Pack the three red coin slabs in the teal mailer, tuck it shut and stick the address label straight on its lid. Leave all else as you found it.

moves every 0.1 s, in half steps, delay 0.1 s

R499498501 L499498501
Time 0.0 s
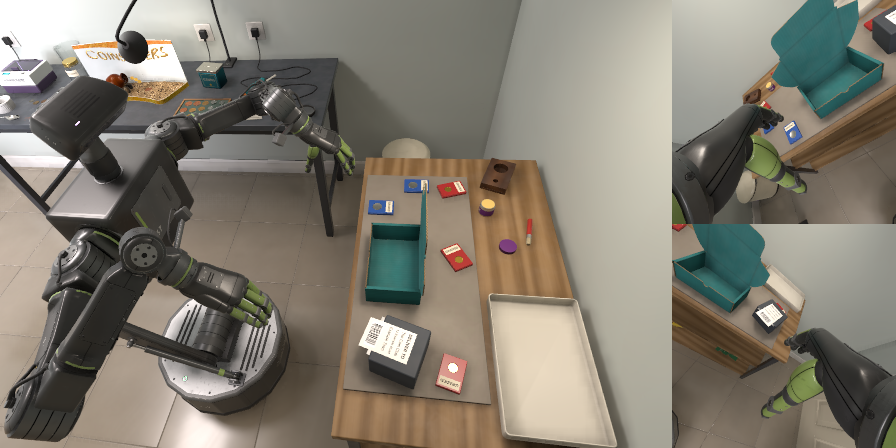C550 R437671346500600499599500486096t515488623i521606624m504606625r487607622l472604602e369658295 L476686455499600500401499513096t515512623i521394624m504394625r487393622l472396602e426669523

R499494501 L499494501
R499482501e500484500 L497482500e500484500
R497466500e500468500 L497466500e500468500
R496452501e500456500 L499452501e500456500
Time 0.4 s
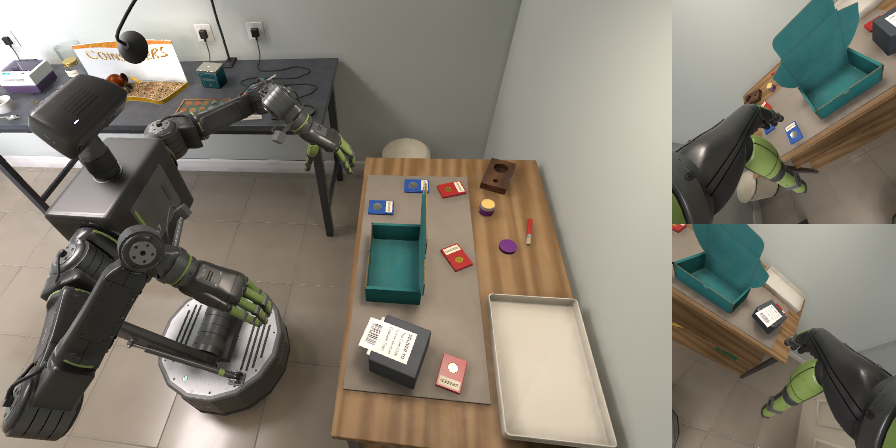C550 R437669346500600500599500486096t515488623i521606624m504606625r487607622l472604602e369657295 L476683455499600500401499513096t515512623i521394624m504394625r487393622l472396602e426668523

R497446503e504454501 L499446501e501454499
R499448501e504454501 L497450500e501456499
R499454501e500456500 L497454500e500456500
R497458500e500460500 L497458503e500460500
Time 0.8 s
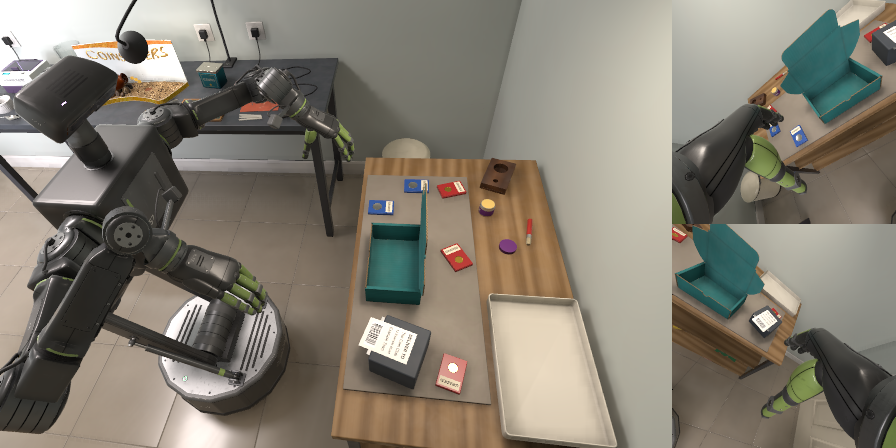C550 R437657346500600499599500486096t515488623i521606624m504606625r487607622l472604602e370647296 L476672455499600500401499513096t515512623i521394624m504394625r487393622l472396602e427658523

R497456500e500460500 L497456503e500460500
R499458501e500460500 L499460501e500460500
R499464501e500464500 L499464501e500464500
R497472503e497468497 L499472501e499470501
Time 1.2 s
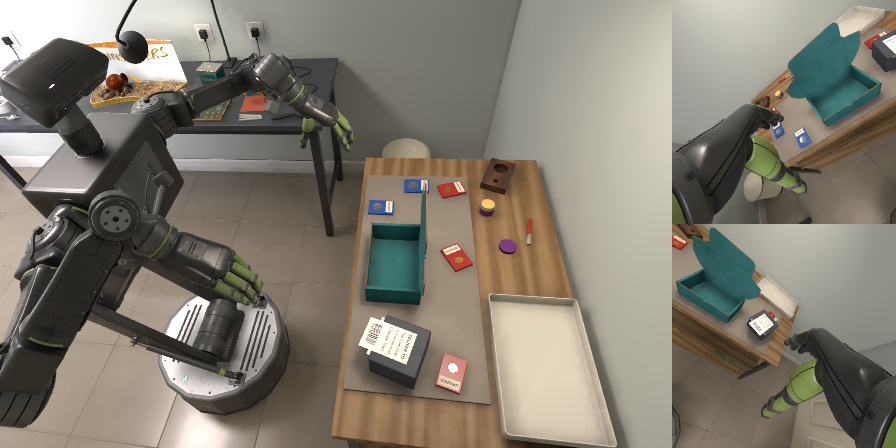C550 R437649346500600499599500486096t515488623i521606624m504606625r487607622l472604602e369638296 L476663455499600500401499513096t515512623i521394624m504394625r487393622l472396602e427649523

Re497482497 Le497482503
hold
R497500500
hold
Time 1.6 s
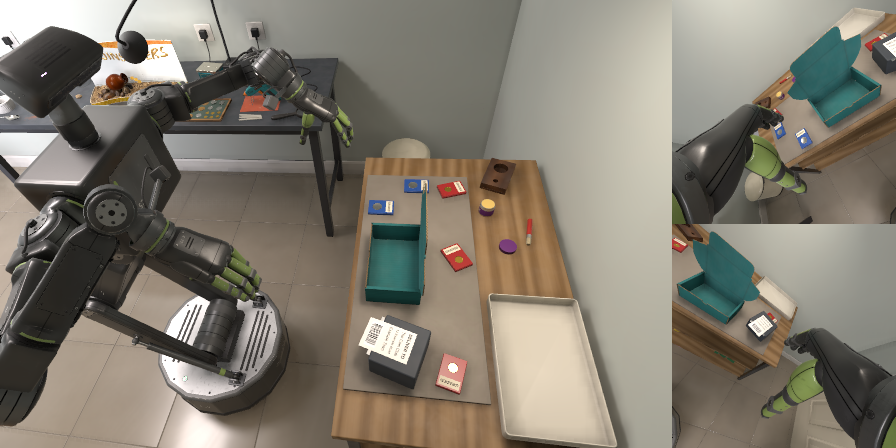C550 R437647346500600499599500486096t515488623i521606624m504606625r487607622l472604602e369633295 L476661455499600500401499513096t515512623i521394624m504394625r487393622l472396602e426644523

hold
hold
B504504494
B511511484
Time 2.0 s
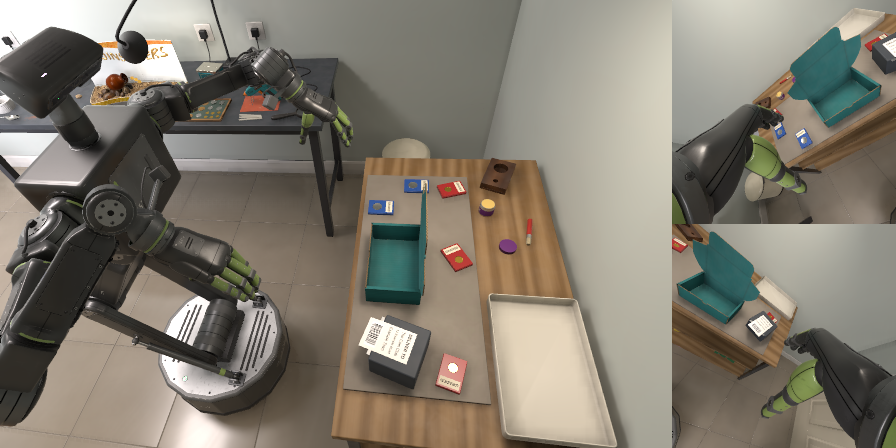C550 R436646346500600500599500486096t515488623i521606624m504606625r487607622l472604602e369634295 L476661455499600500401499513096t515512623i521394624m504394625r487393622l472396602e426644523

B519519472
L506502508 B526527462
B533533453
B538537446
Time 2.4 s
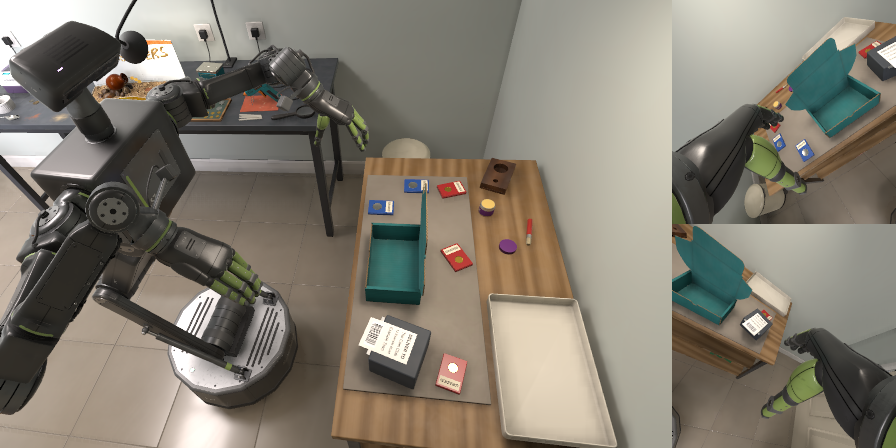C550 R438646345500600500597499476096t515488623i521606624m504606625r487607622l472604602e368633300 L489660450500600500403499523096t515512623i521394624m504394625r487393622l472396602e442645523

B543541440
B545543436
B547544433
B547544433
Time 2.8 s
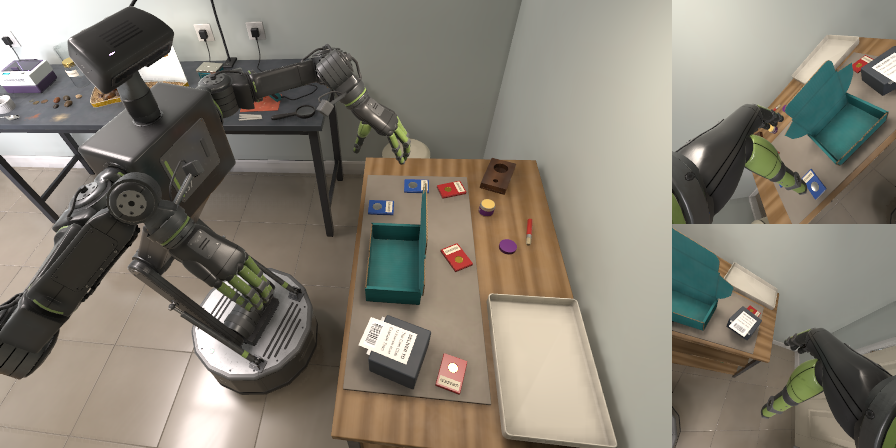C550 R444646343500600499591500458096t515488623i521606624m504606625r487607622l472604602e365634312 L513661437499600500409499541096t515512623i521394624m504394625r487393622l472396602e479644517

B545543436
B542541440
B538537446
B533532453
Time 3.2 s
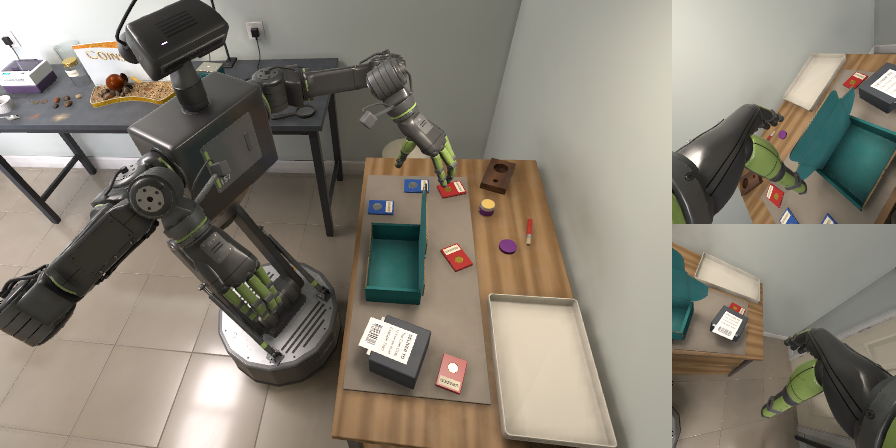C550 R450646340500600499581500442096t515488623i521606624m504606625r487607622l472604602e365634325 L536661419499600501418499558096t515512623i521394624m504394625r487393622l472396602e518644504

B526526462
B519519472
B512512483
hold
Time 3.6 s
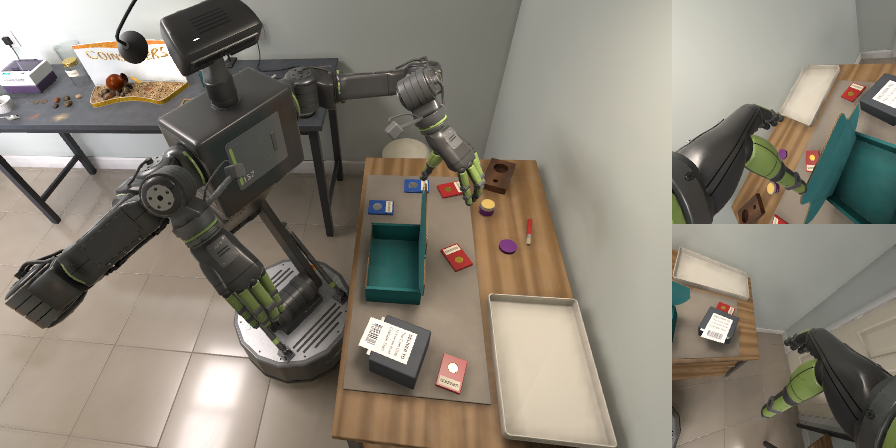C550 R452646338500600499575500433096t515488623i521606624m504606625r487607622l472604602e366634333 L546661407499600501425499566096t515512623i521394624m504394625r487393622l472396602e540644492

hold
hold
hold
hold
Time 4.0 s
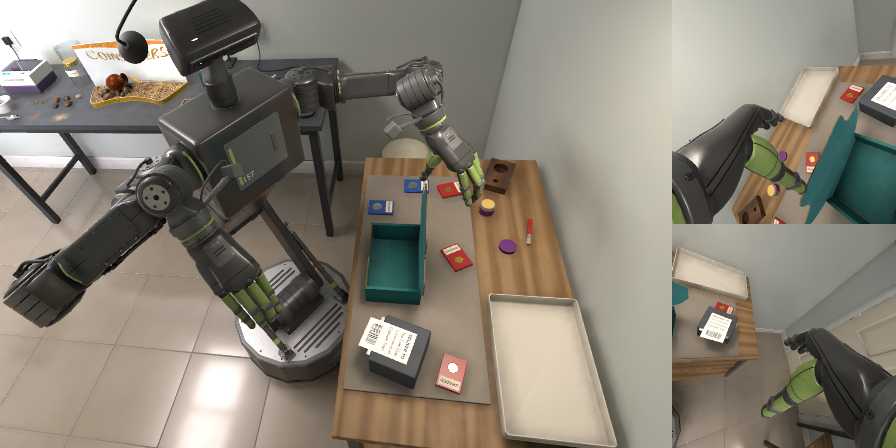C550 R451646338500600499574499433096t515488623i521606624m504606625r487607622l472604602e367633334 L545660407500600501425499566096t515512623i521394624m504394625r487393622l472396602e542644491

hold
hold
hold
hold
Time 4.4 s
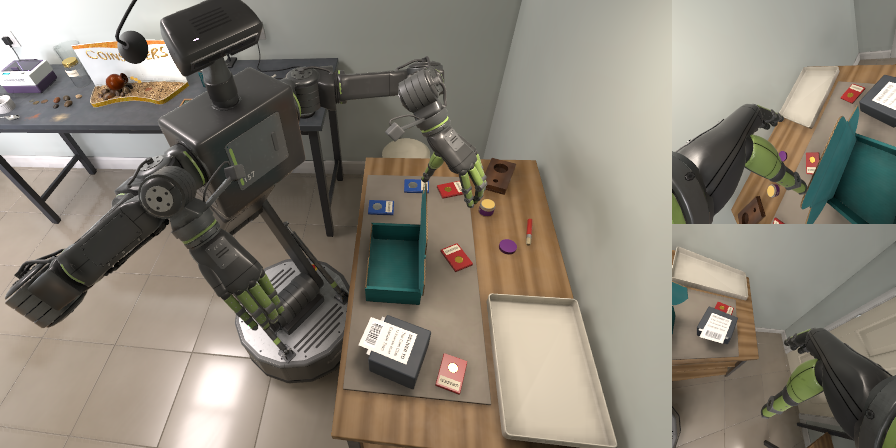C550 R452647338500600500574500433096t515488623i521606624m504606625r487607622l472604602e367634334 L546661406499600501425499566096t515512623i521394624m504394625r487393622l472396602e542644491

hold
hold
Lr500502501
Li501500500m501500500r500525500l501510505
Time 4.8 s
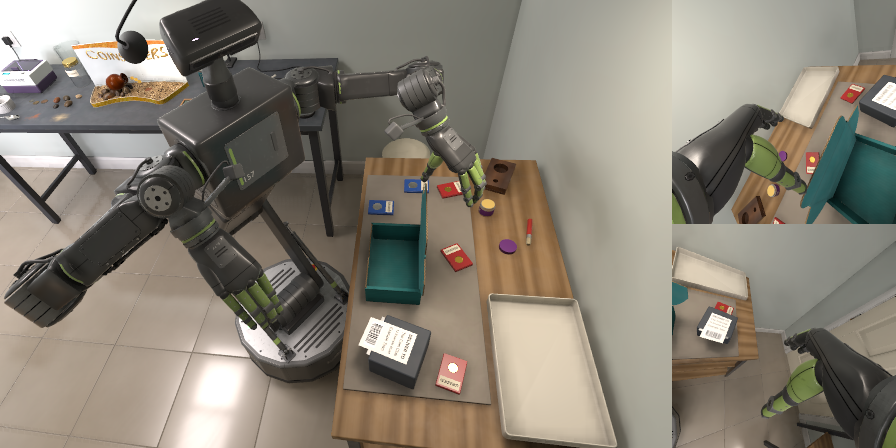C550 R451646338500600499574500433096t515488623i521606624m504606625r487607622l472604602e367633334 L546661406500600501425499566096t515512623i521394624m504394625r487393622l472396602e542644491

Li502500500m502500500r501555484l504540505
Li502500500r502559458l507562483
Lr502538446l506552457
Lr501512463l503524456
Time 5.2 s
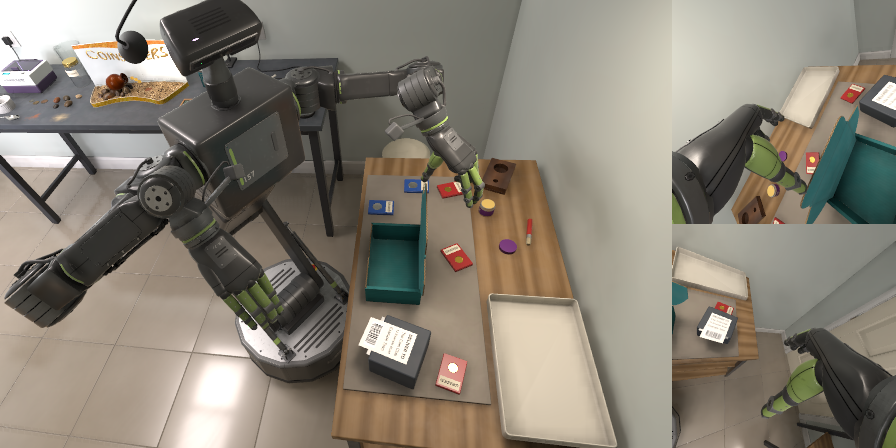C550 R452646338500600499574500433096t515488623i521606624m504606625r487607622l472604602e367634334 L546661406500600501425499566096t515512623i523395624m506394625r489455593l477451598e542644491

Lr501501485l500502474
Lr500500496l500499493
L500502506t500494501i501508501m500507500l500499496
L509512520500502500500t500488501m500512500
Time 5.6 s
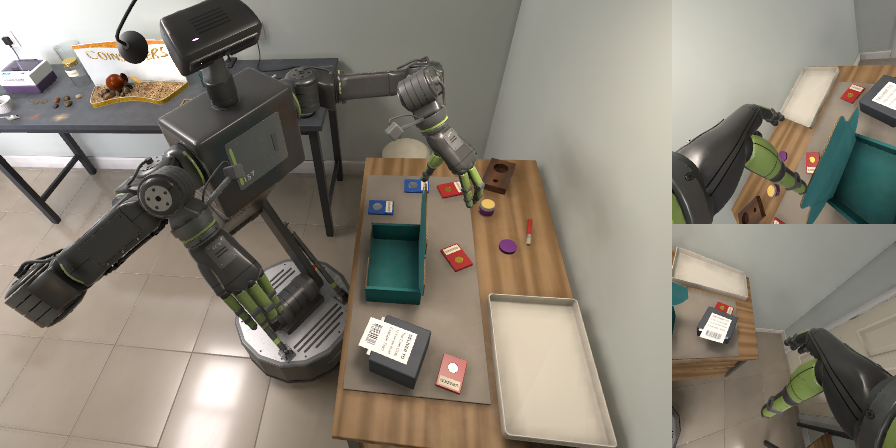C550 R452646338500600499574500433096t515488623i521606624m504606625r487607622l472604602e367634334 L546661406500600501425499566096t515512623i523395624m506394625r490460567l478461562e542644491

L522524538500506500500t500492501i500507501m500511500r500500499
L535540562500512500500t500494500i500505500m500505500
L541556581500518500500t500494501m500502500
L540568591500522500500t500481501i499509501m500508500r500500498l501500498
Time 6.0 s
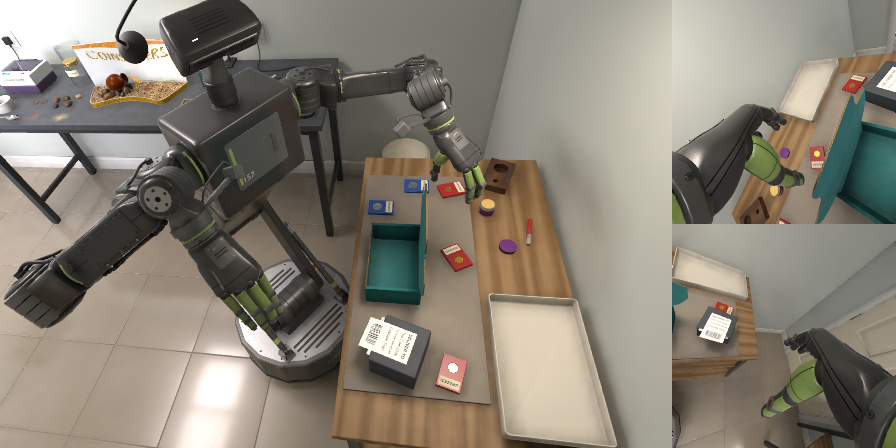C550 R451646338500600500574500433096t515488623i521606624m504606625r487607622l472604602e367634334 L551668416500600501430499571081t515501624i524405626m506406625r490460566l478461560e541648501

L533576596500524500500t500492501i500503501m500504500r500500499l501500500
L525582596500524500500t500504499i500499500m500499500r500500501
L516584593500524500500
L512586592500522500500t500508499
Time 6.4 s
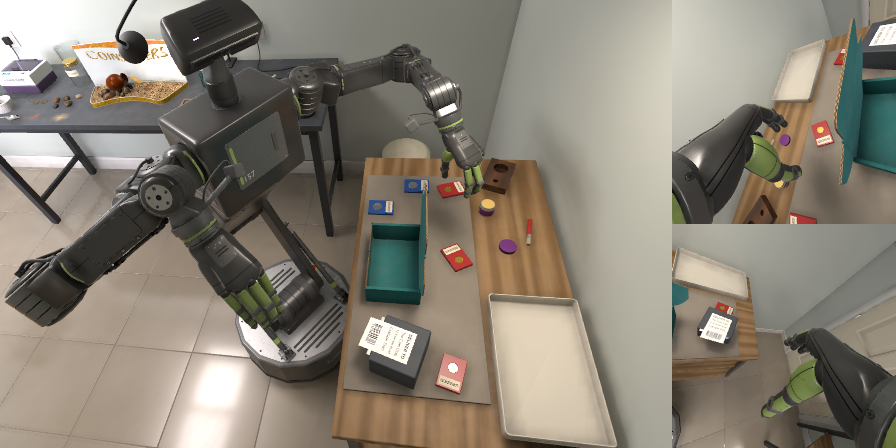C550 R452646338500600499574500433096t515488623i521606624m504606625r487607622l472604602e367634334 L559686437500600501444499583071t515495625i524408626m506408625r490460566l479461559e533652527

L513586590499522501500
L516586590497524500500
L517586592499524499500
L517584594500524500500
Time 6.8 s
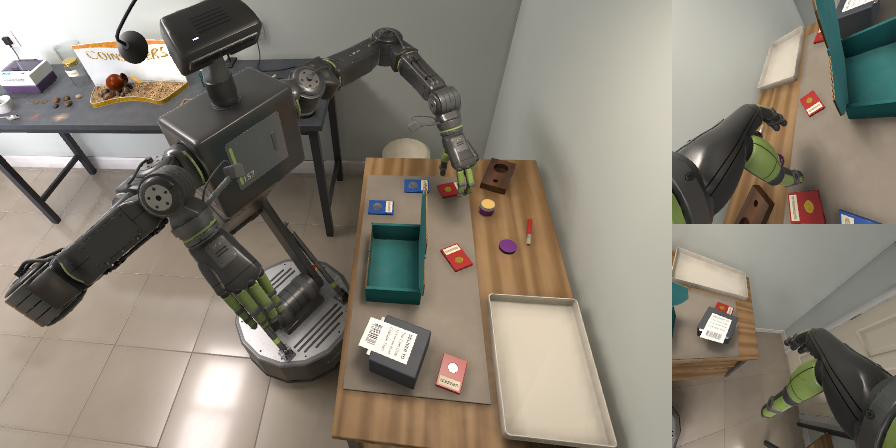C550 R452646338500600499574500433096t515488623i521606624m504606625r487607622l472604602e367634334 L562706457499600500460500591078t515500624i524407626m506407625r490460566l479461560e521647544

L519580593500524500500
L516578585500522497500
L511572569500518497500
L505558541500512500500
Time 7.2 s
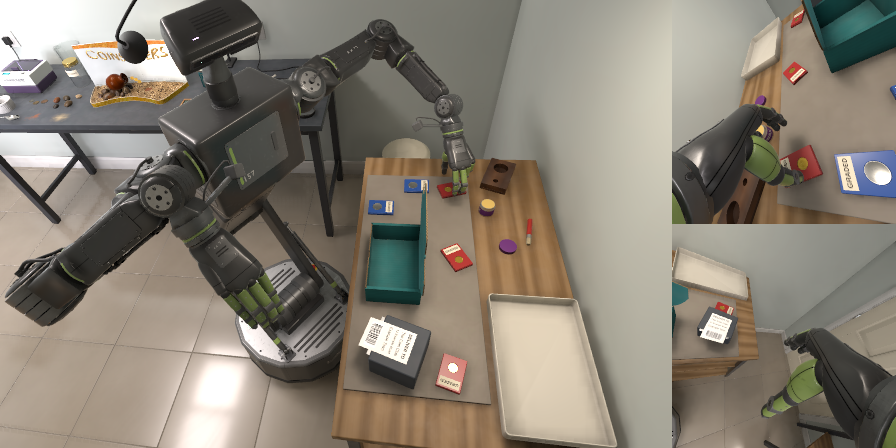C550 R452646338500600499574500433096t515488623i521606624m504606625r487607622l472604602e367634334 L567724477500600500475500597078t515500624i524407626m506407625r490460566l479461560e516644549

L500540517500508500500
L497518506
L497502500
hold
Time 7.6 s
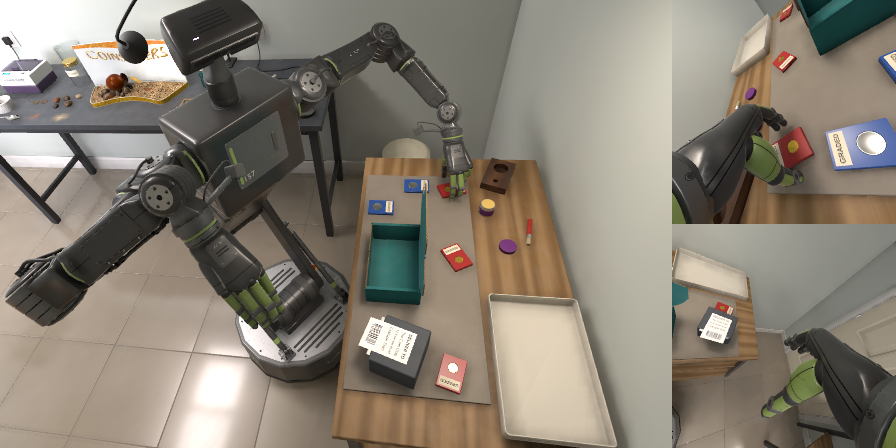C550 R452646338500600499574500433096t515488623i521606624m504606625r487607622l472604602e367634334 L567731481500600500480500598078t515500624i524407626m506407625r490460566l479461560e517646548

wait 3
L497496500
L496494499
hold
hold
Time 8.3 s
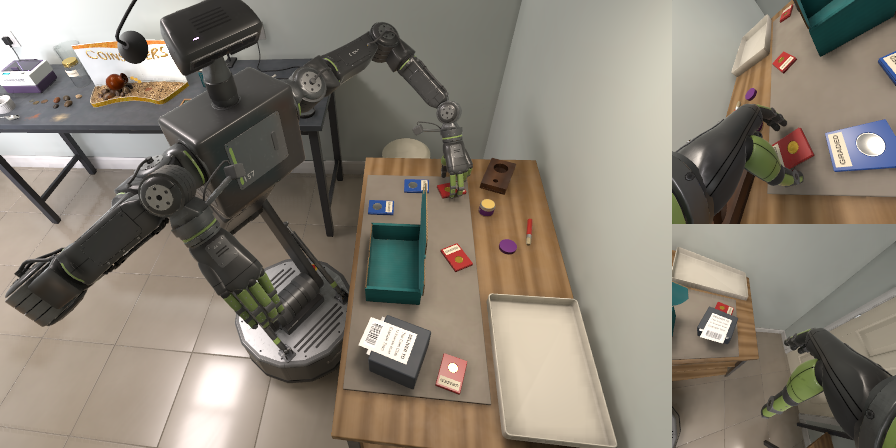C550 R452646338500600499574500433096t515488623i521606624m504606625r487607622l472604602e367634334 L567731480500600500480500598078t515500624i524407626m506407625r490460566l479461560e517645548

L499500499
L497508497
L496518496
L497520497
L499518499
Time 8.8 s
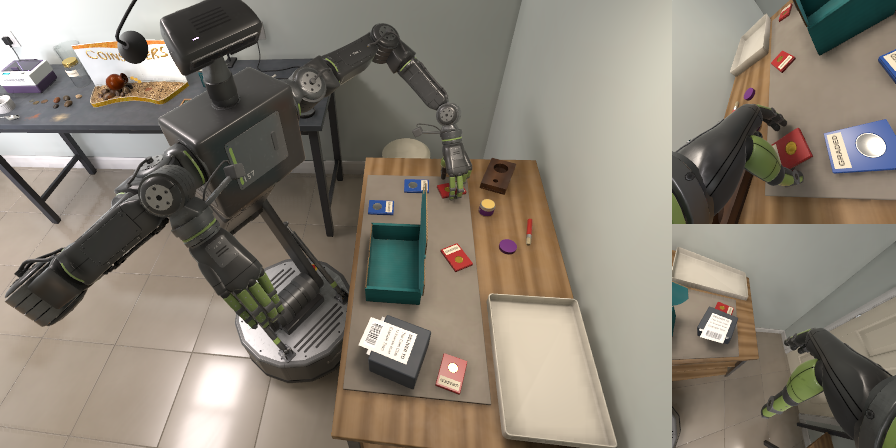C550 R452646338500600499574500433096t515488623i521606624m504606625r487607622l472604602e367634334 L567733480500600500480500598078t515500624i524407626m506407625r490460566l479461560e518646548

L497510500
hold
hold
hold
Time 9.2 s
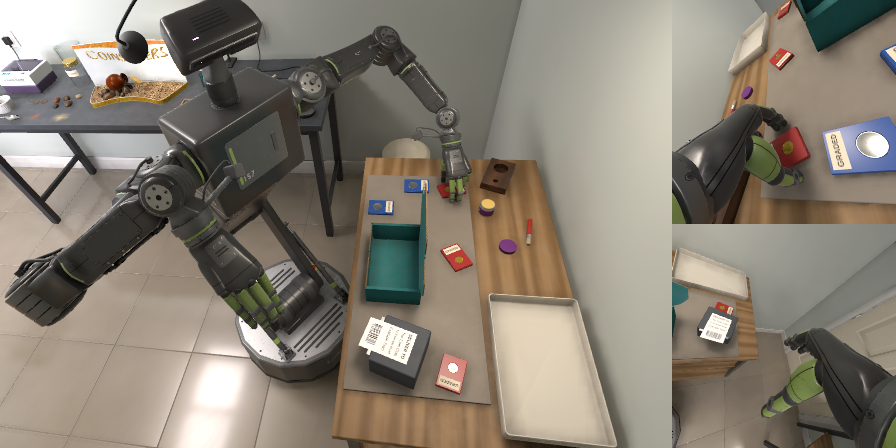C550 R452646338500600499574500433096t515488623i521606624m504606625r487607622l472604602e367634334 L567735479500600500480500598078t515500624i524407626m506407625r490460566l479461560e519647547

Lt500488500i500510499m501512500
hold
Lt500488500i500511500m500512500
Lt500488500i500512500m500512500
Lt500489500i500505500m500506500
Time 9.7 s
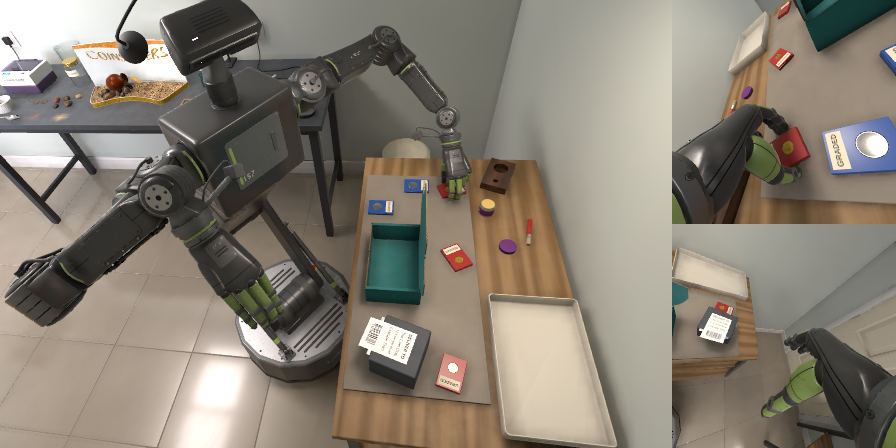C550 R452646338500600499574500433096t515488623i521606624m504606625r487607622l472604602e367634334 L567735480500600500480500598061t515493624i524417625m507416625r490460566l479461560e519647547

L497504500t500490500i500505500m500505500
Lt500497500i500501500m500501500
Lt501490499i499505499m500505499r500500497l500500498
Lt501484498i499508499m500508498
Lt501482498r500500497l501500497
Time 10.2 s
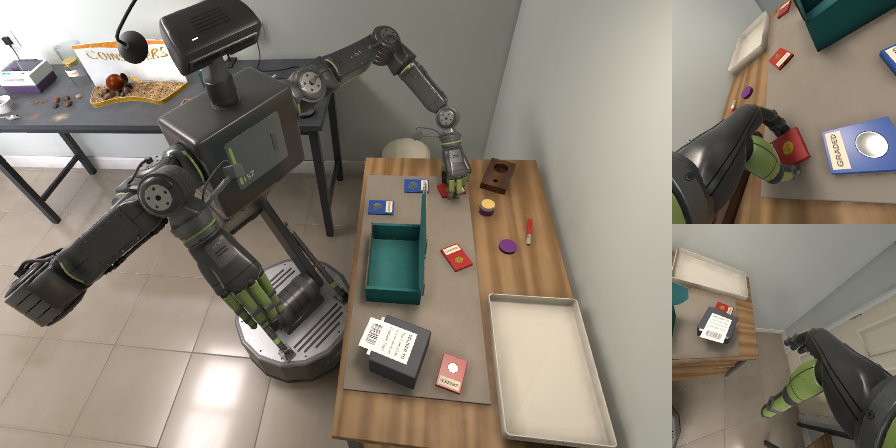C550 R452646338500600499574500433096t515488623i521606624m504606625r487607622l472604602e367634334 L567735480500600500479500598053t515490624i524422625m507422625r490460565l479461559e519647547

L494494497500502500500t501480497i500509499m499508498r500500497
L489478495m499509499r500500497l501499498
L471460486499504499500t501481498i499510499r500500497l500500498
L443452476497506497500t501482498m500509498r500500497l500500498
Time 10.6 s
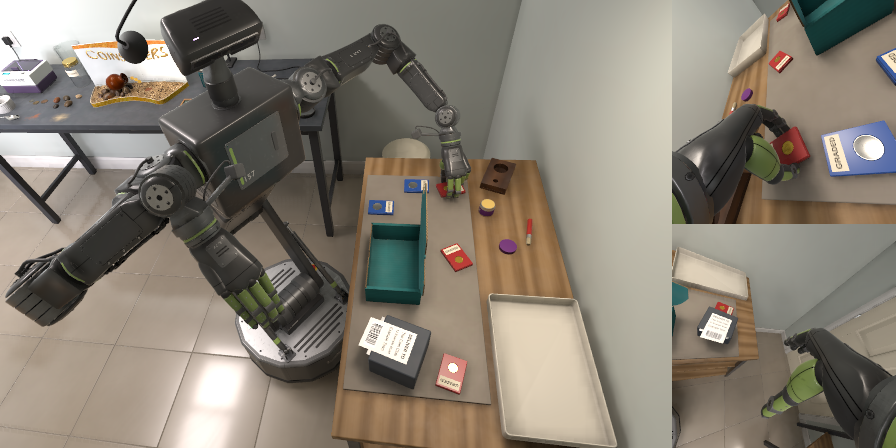C550 R452646338500600499574500433096t515488623i521606624m504606625r487607622l472604602e367634334 L565733479500600500481500598051t515488624i524422625m506422625r490460561l479460556e518647547

L419452463497508497500
L406458457497510497500r500499497l500499498e478476517
L400462454497512497500e478482517
L399462453497512497500
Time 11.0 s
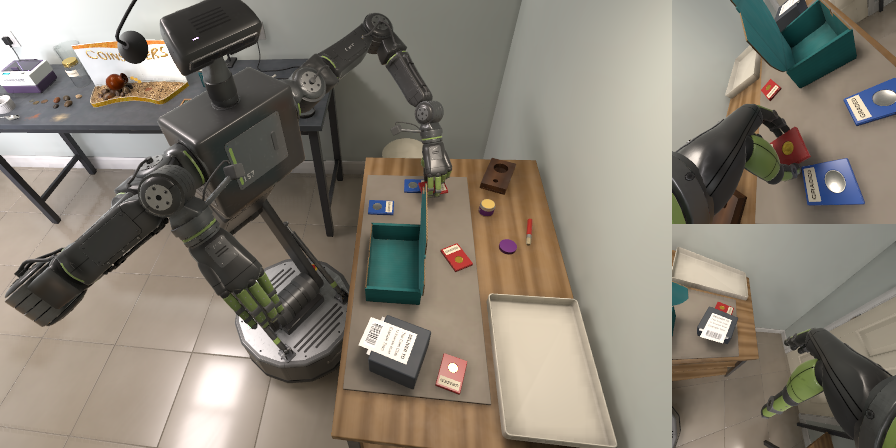C550 R452646338500600499574500433096t515488623i521606624m504606625r487607622l472604602e367634334 L547723471502600498488502599051t515489624i523423625m506423625r490460558l478460553e513640552

L401462450497512497500r500499499l500499498
L405462440497512500500
L418464427499512501500
L436470411501512501500r500499499
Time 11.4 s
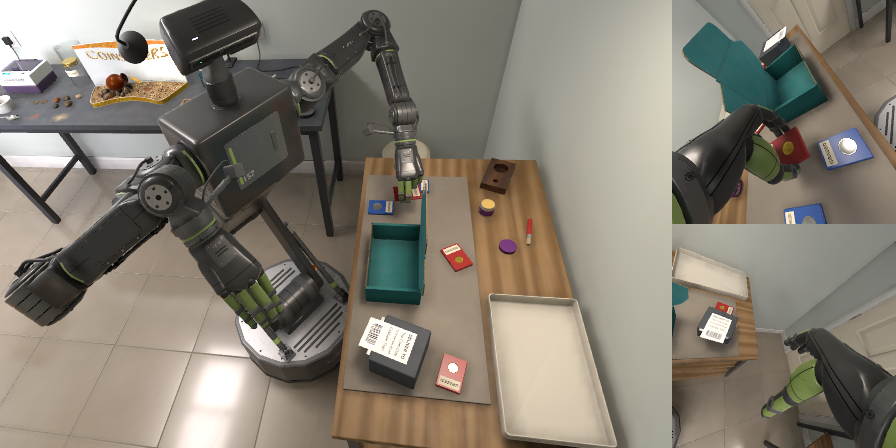C550 R452646338500600499574500433096t515488623i521606624m504606625r487607622l472604602e367633334 L526715458504600496497504600051t515489624i523423625m506423625r490459557l478459551e512638553

L456480399501510501500
L470488390501510504500
L479496389501510504500
L485504386503510503500e561574379
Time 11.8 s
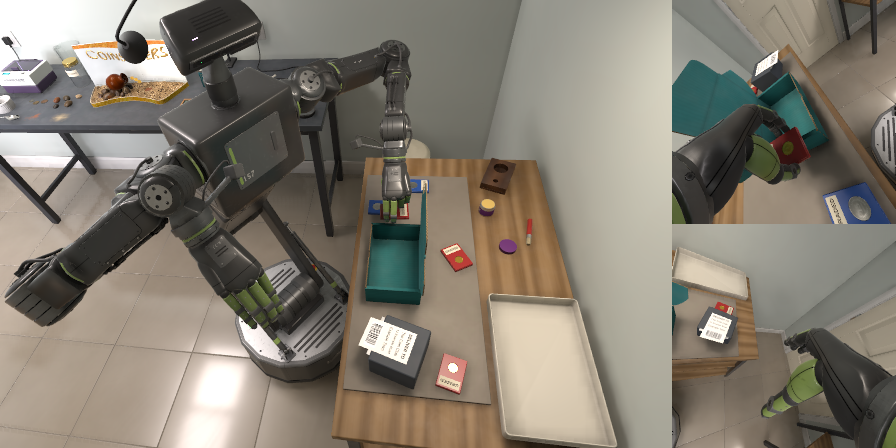C550 R452646338500600499574500433096t515488623i521606624m504606625r487607622l472604602e367633334 L517712436501600498506502600051t515489624i523423625m506423625r490458556l478459551e525654539

L487512393503508503500
L490516404501506501500
L491514425500504500500
L495510451
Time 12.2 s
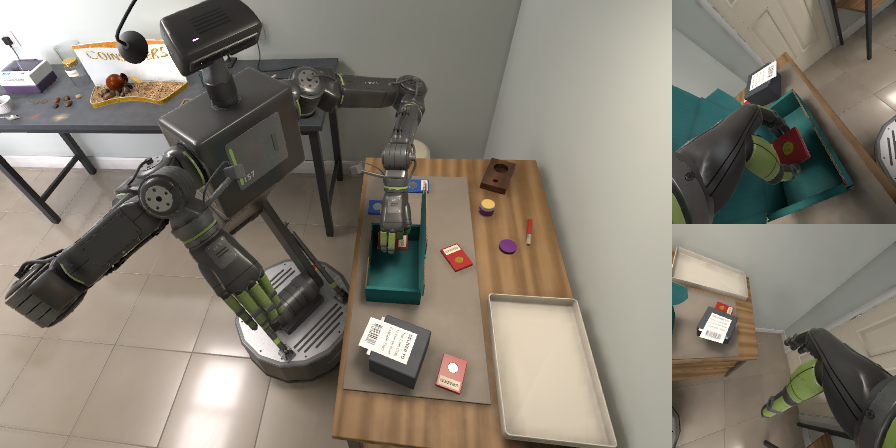C550 R452646338500600499574500433096t515488623i521606624m504606625r487607622l472604602e367634334 L514715413499600500511500599051t515489624i523423625m506423625r490458556l478459551e535669513

L498506473
hold
hold
hold
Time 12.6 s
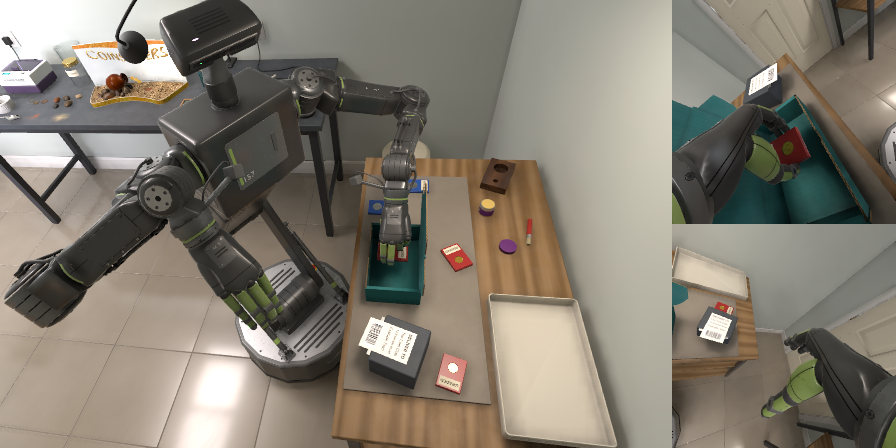C550 R451646338500600499574500433096t515488623i521606624m504606625r487607622l472604602e367634334 L514716408500600500511500599051t515489624i523423625m506423625r490458556l478459551e536672505

hold
hold
hold
L500498503
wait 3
L499512501
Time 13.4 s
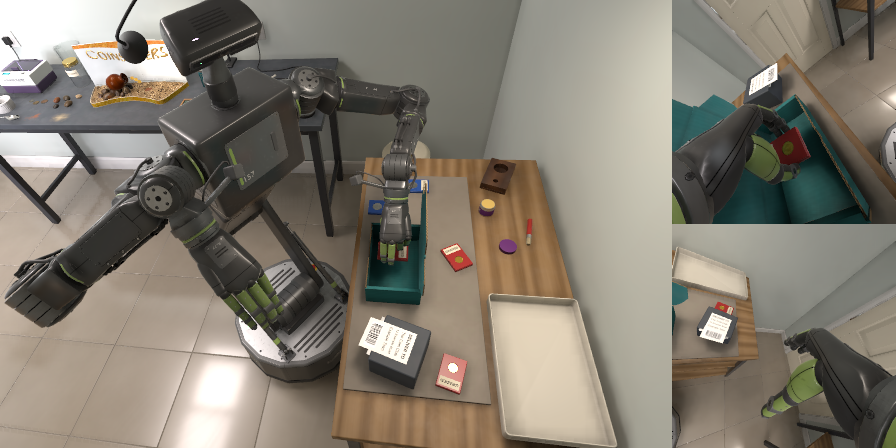C550 R452646338500600499574500433096t515488623i521606624m504606625r487607622l472604602e367634334 L514716408500600500511500599051t515489624i523423625m506423625r490458556l478459551e536672505

L499528501
L499546501
L499556501
L499554501
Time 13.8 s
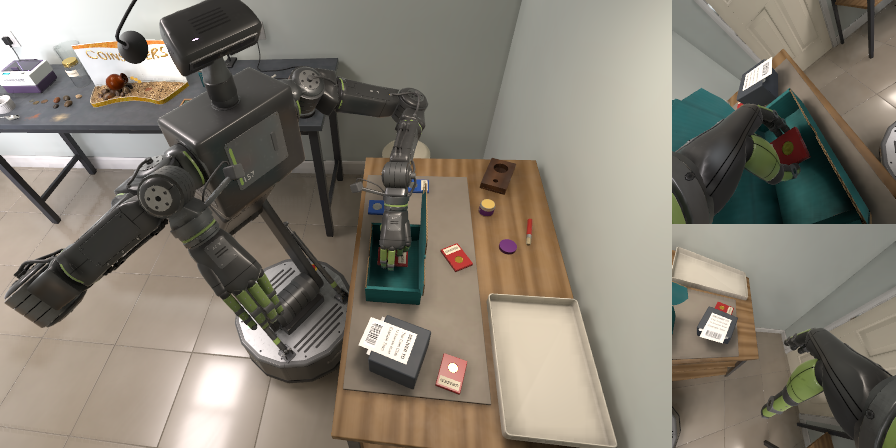C550 R452646338500600499574500433096t515488623i521606624m504606625r487607622l472604602e367634334 L514724408500600500512500599051t515489624i523423625m506423625r490458556l478459551e535674505

L499544501
L499530501
L500518503
L499506501
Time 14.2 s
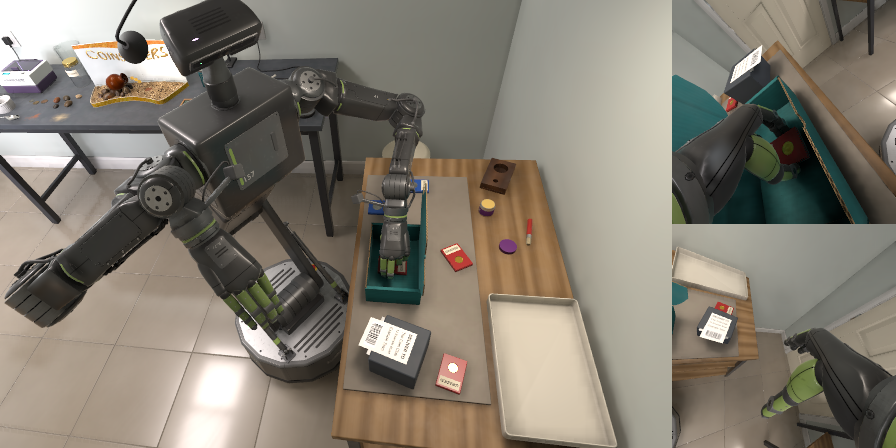C550 R452646338500600499574500433096t515488623i521606624m504606625r487607622l472604602e367634334 L514733408500600500512500599051t515489624i523423625m506423625r490458556l478459551e533679505

L499500501
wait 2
L500496503t500490499i500505499m500505499
L500490503t500501500i500501500m500501500
L499474504500502500500t500502500i500498500m500498500
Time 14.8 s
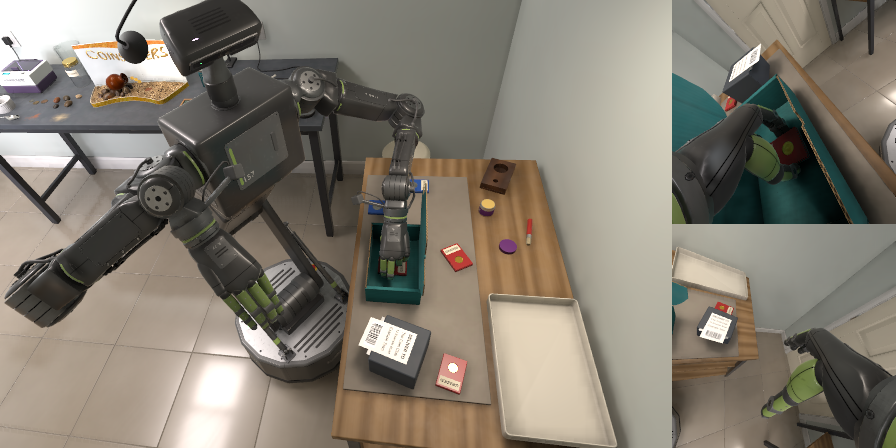C550 R452646338500600499574500433096t515488623i521606624m504606625r487607622l472604602e367634334 L514734408500600500511500599052t515489624i524423625m506422625r490458556l478459551e533679506

L497454511500504497500t500503500i500495500m500495500
L499434530499510496500t500508500i500487500m500487500r500501502l500501501
L501422554497516494500t500510500i500486500m500487500r500503503l501503503
L506426583496522493500t500506500i500491500r500501506l501502505
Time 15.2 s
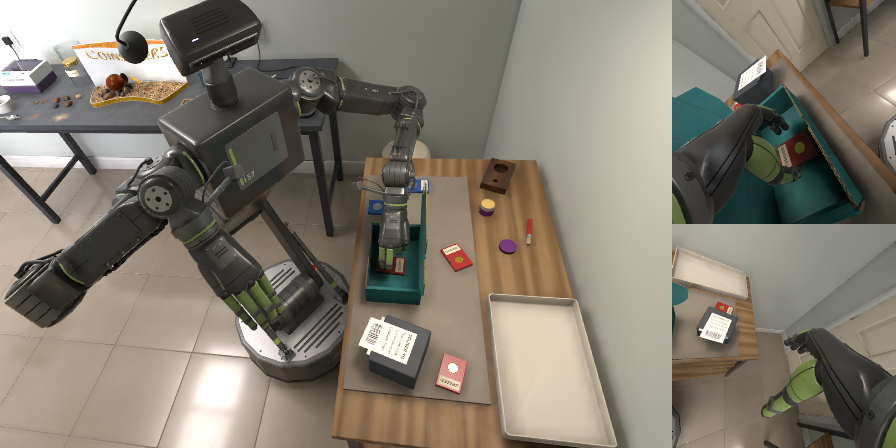C550 R452646338500600500574500433096t515488623i521606624m504606625r487607622l472604602e367634334 L514723412502600499517501599067t514495624i524413626m507413626r490459557l478459551e534674509

L512442606494526492500
L519464618493526490500r500501503l500500502
L526482623493526493500r500500502l500499503
L539498618493526499500t501499500r500500502
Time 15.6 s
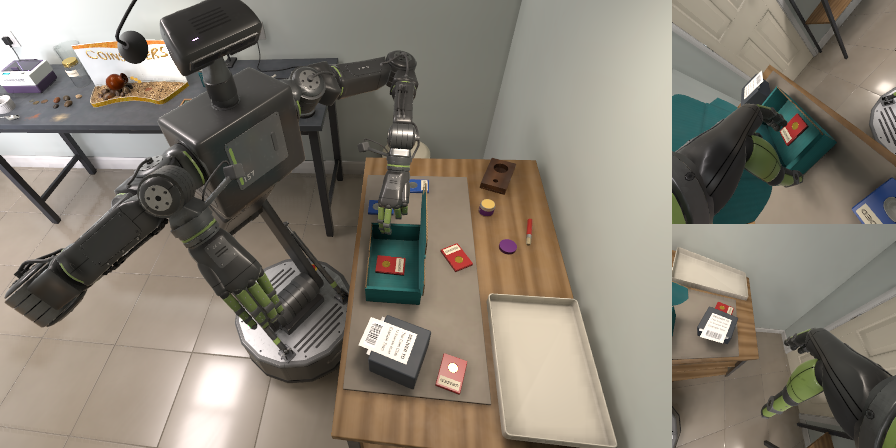C550 R452646338500600499574500433096t515488623i521606624m504606625r487607622l472604602e367634334 L518712435508599493535504593077t514499624i524408626m507408625r490460563l479461556e529659531

L552510611493526499500r500499503l500500503
L567518598494524500500r500500502
L582524582496524501500
L594526555499524504500
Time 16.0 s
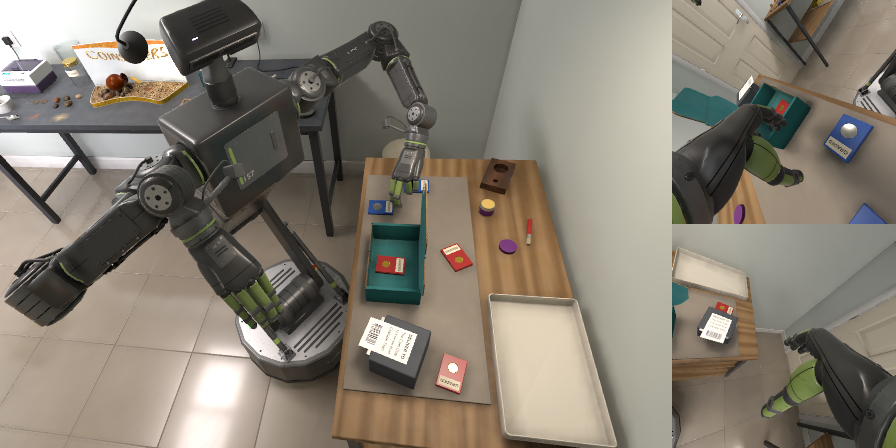C550 R451646338500600499574500433096t515488623i521606624m504606625r487607622l472604602e367634334 L531714458507599486552509585076t515499624i524408626m507407625r490460565l478461559e517645548

L602526523500524506500
L600524485504522504500e558562431
L591522454509522503500
L572518422510522501500
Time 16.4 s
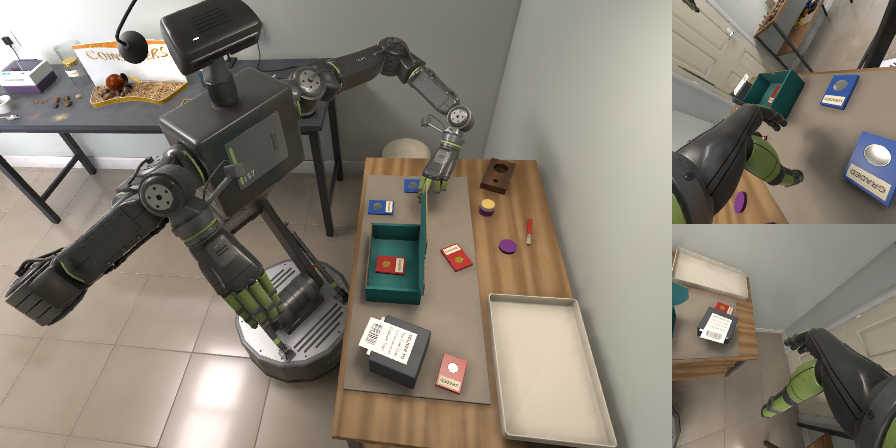C550 R452646338500600499574500433096t515488623i521606624m504606625r487607622l472604602e367634334 L553720460500599486565511575076t515499624i524408626m507407625r490460565l478461559e524653540

L550518399511520500500
L527514382511520497500
L509514375513518496500
L498516381511516494500
